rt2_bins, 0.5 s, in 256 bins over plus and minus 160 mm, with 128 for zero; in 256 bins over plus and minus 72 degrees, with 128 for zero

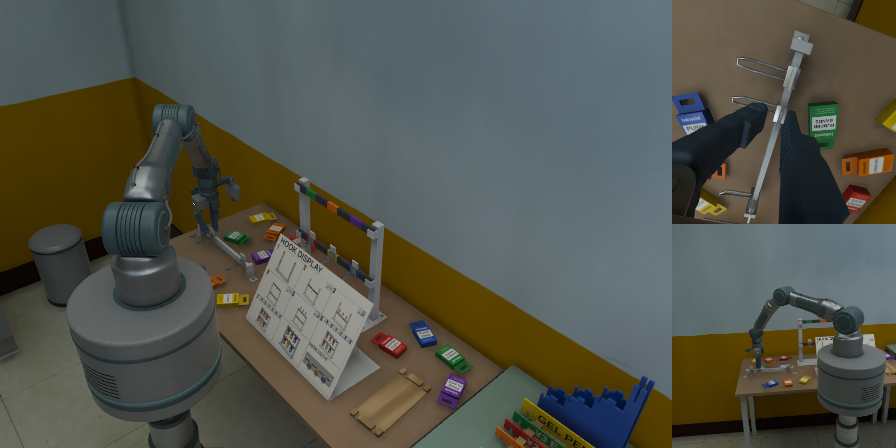R 610 323 84, 0 0 -100, 94 -34 0, 22. Base. Camera -685 -928 1240, 73 41 -55, 50 -87 1

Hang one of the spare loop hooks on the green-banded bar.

0 127 128 120 128 128 128 254 128 128 128
